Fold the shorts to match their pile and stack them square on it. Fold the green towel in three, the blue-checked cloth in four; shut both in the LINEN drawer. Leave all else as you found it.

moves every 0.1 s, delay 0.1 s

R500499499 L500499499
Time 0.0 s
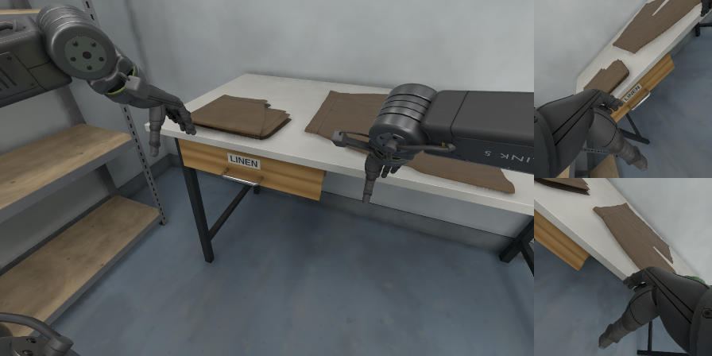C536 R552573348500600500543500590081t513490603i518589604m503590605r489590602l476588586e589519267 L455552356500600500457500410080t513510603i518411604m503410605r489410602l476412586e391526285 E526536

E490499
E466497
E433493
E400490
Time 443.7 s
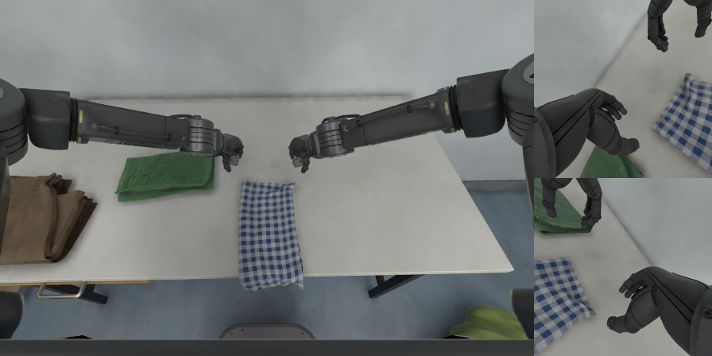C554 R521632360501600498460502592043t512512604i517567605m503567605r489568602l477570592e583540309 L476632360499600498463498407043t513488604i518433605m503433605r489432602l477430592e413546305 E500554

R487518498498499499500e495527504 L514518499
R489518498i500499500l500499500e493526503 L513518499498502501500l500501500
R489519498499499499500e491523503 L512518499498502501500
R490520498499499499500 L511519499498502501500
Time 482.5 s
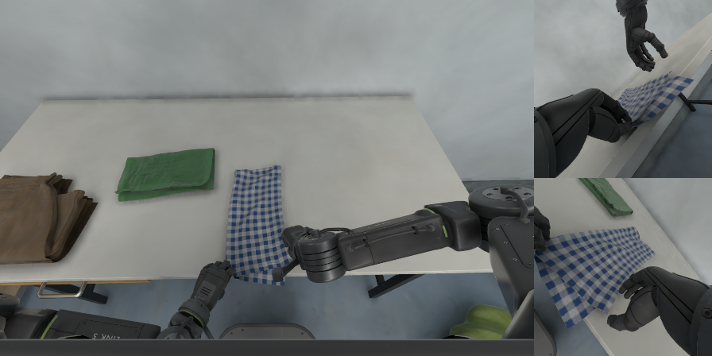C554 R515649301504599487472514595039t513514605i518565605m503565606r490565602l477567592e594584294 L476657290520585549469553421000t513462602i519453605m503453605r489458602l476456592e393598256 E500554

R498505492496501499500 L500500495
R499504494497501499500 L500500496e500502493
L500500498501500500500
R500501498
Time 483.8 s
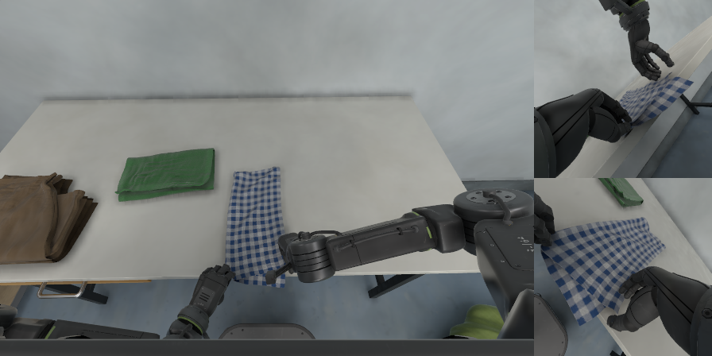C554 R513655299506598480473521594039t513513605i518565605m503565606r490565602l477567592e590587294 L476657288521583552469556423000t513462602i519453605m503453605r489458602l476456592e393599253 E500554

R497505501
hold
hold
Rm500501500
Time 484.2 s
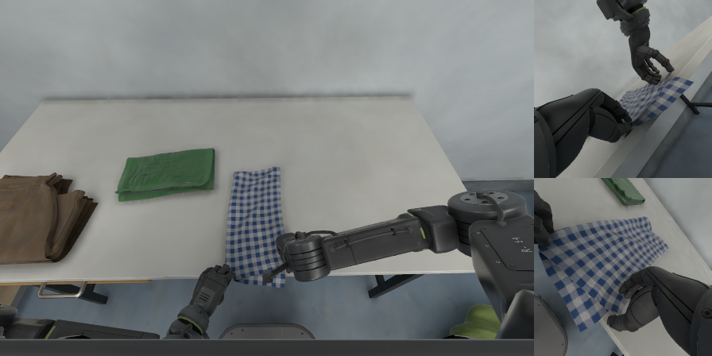C554 R512657300506598480473521594039t513513605i518565605m503565606r490565602l477567592e589588295 L476657288521583552469556423000t513462602i519453605m503453605r489458602l476456592e393599253 E500554

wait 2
R500500498
R499500496
R498500493500501500500m500501500e497501502
R498500491
R497500490500502500500
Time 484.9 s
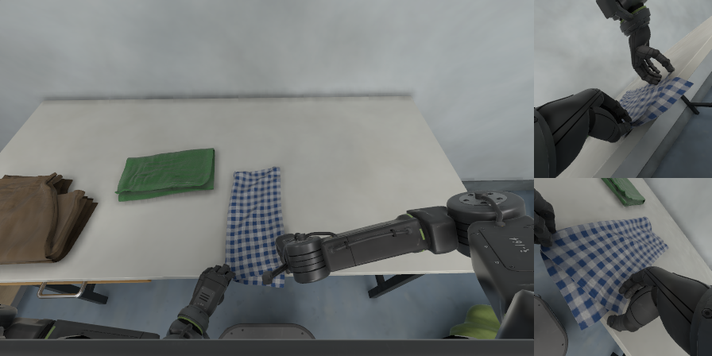C554 R512657299506598480473521594040t513513605i518565605m503565605r490565602l477567592e589589295 L476657288521583552469556423000t513462602i519453605m503453605r489458602l476456592e393599253 E500554

R497500489
R497500489
R497500489500501500500i500500501e494500503
R497500489e489493510
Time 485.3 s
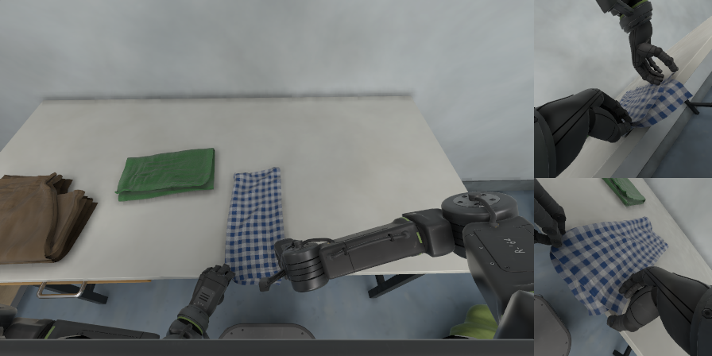C554 R510657296505598480475520595040t513513605i518566605m503566605r490565602l477567592e587590294 L476657288521583552469556423000t513462602i519453605m503453605r489458602l476456592e393599253 E500554

R497500489500502500500e485487517
R496501489e482485519
R497501489499502500500e481484520
R497501489e480483519
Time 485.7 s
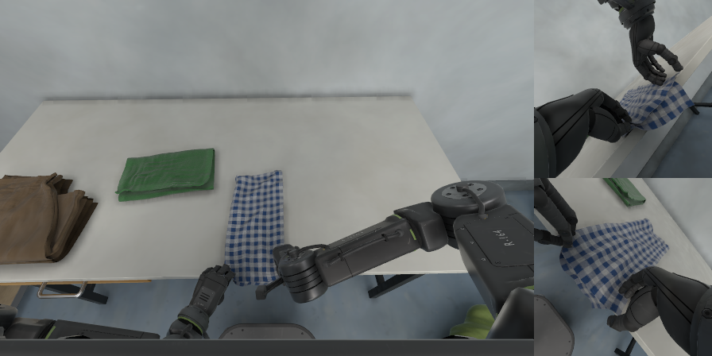C554 R509657292505598481476520595040t513513605i517566606m503566605r490565602l477567592e583587299 L476657289521583552469556423000t513462602i519453605m503453605r489458602l476456592e393600253 E500554

R498501489499501500500i500500499e479484517
R498501490499501500500e480485515
R498500491i501500499e482489511
R498500493500501499500e485492509
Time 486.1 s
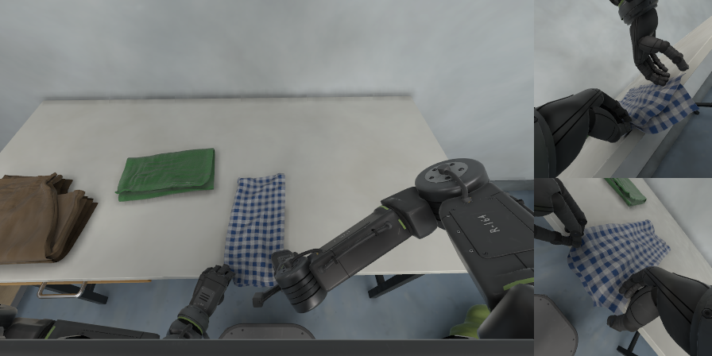C554 R508657289504598480478520595040t513513605i517566605m503566605r490565602l477567592e576581305 L476657288521583552469556423000t513462602i519453605m503453605r489458602l476456592e393600253 E500554

R499500495500501499500e488494506
Re493496504
Ri500499501
hold
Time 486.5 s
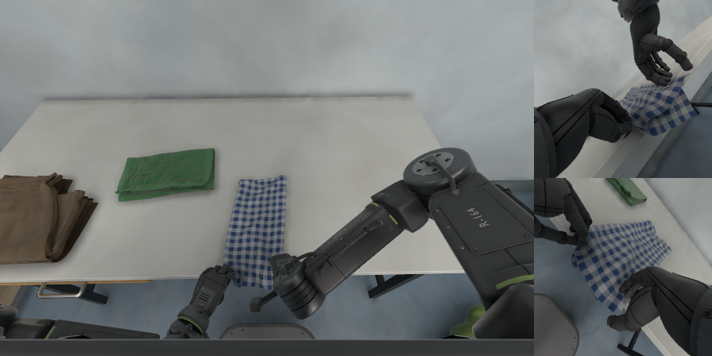C554 R508657287505598480479520596040t513513605i518566605m503566605r490565602l477567592e572579307 L476657288521583552469556423000t513462602i519453605m503453605r489458602l476456592e393599253 E500554

Rm500499500
hold
Ri499499500m501500500
Rm500501500
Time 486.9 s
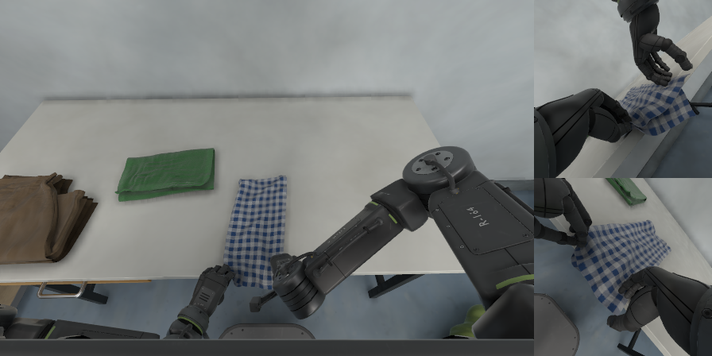C554 R508657287505598480479521596039t513513605i518565606m503565605r490565602l477567592e571579307 L476657288521583552469556423000t513462602i519453605m503453605r489458602l476456592e393599253 E500554

R501500499500500501500i499500500r500501500l500501500
R501499499501500503500i500501500
R501498498502499505500t500498500i500502500m500501500r500502500l500502500
R502496498503498508500i500502500
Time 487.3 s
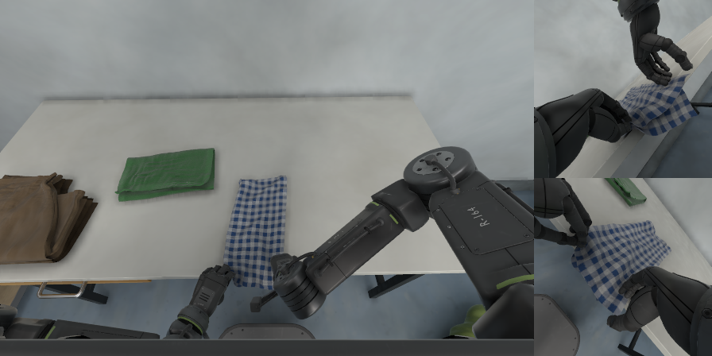C554 R508657287503598480479520596040t513513605i517565606m503566605r490566602l477568592e572579307 L476657288521583552469556423000t513462602i519453605m503453605r489458602l476456592e393599253 E500554

R503495498504498511500i500502500m500502500r500502500
R503494498505498512500
R503495498505498513500t500498500i500502500m500502500r500502500l500501500
R503497498505498513500r500501500e530509482
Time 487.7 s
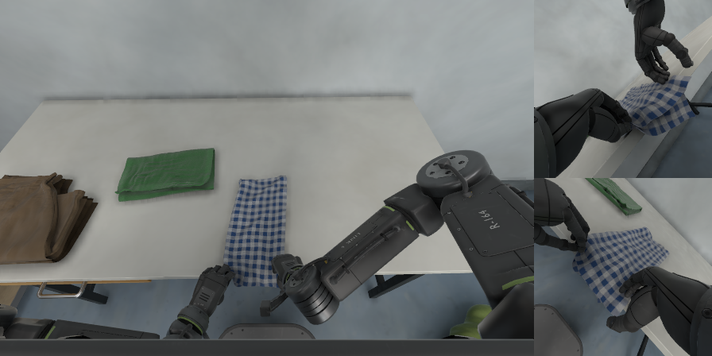C554 R508655287493599484475513596043t513512605i517567606m503567605r489568602l477569592e578579305 L476657288521583552469556423000t513462602i519453605m503453605r489458602l476456592e393599253 E500554

R503499498506498513500r500501500l500501500e533515476
R503500498509499510500e529521472
R503501497512501507500e521524472
R502502498513502505500e516526472
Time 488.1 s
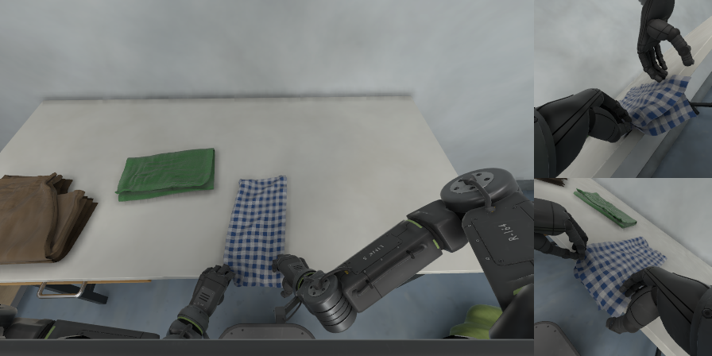C554 R508655287479597491471503596046t513510605i517569606m503569605r489569602l477571592e588583298 L476657288521583552469556423000t513462602i519453605m503453605r489458602l476456592e393599253 E500554

R502503497514502505500i500501500m500501500l500501500e513525472
R502504498514502504500e511524471
R502505497514502504500t500499500r500501500e510523470
R502506497514503504500e508522470
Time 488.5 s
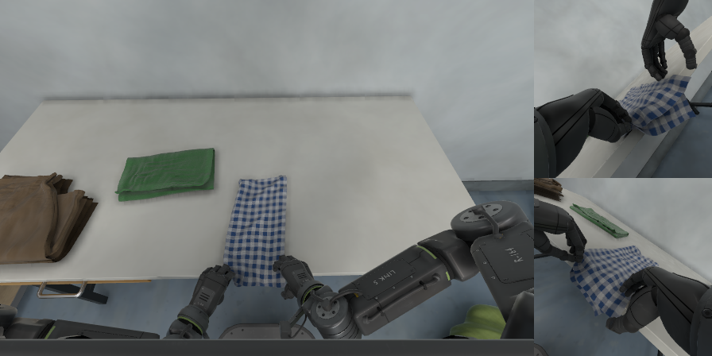C554 R509656287473596507474486595047t513510605i517569606m503569605r489569602l477572592e593592289 L476657289521583552469556423000t513462602i519453605m503453605r489458602l476456592e393599253 E500554

R502506497514503504500e507521471
R502505497514502503500e505519472
R501504497514502501500e502519473
R501504497514502499500e499518474
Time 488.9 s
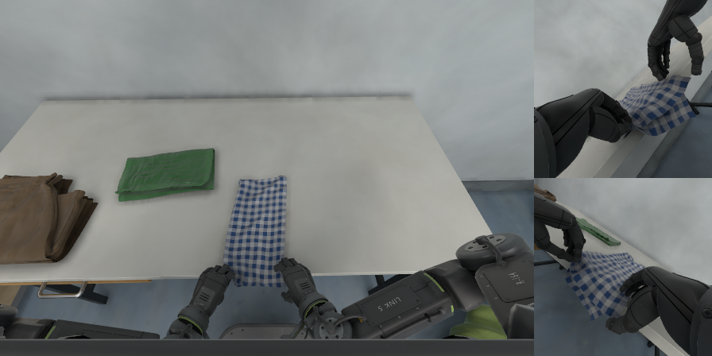C554 R509657287469592524478469592048t513509605i517569606m503569605r489570602l477572592e595600279 L476657289521583552469556423000t513462602i519453605m503453605r489458602l476456592e393599253 E500554

R500504497514502497500e497518475
R500505497514502497500e496517475
R500505497513502496500e495516476
R499505501512502496500e494513480
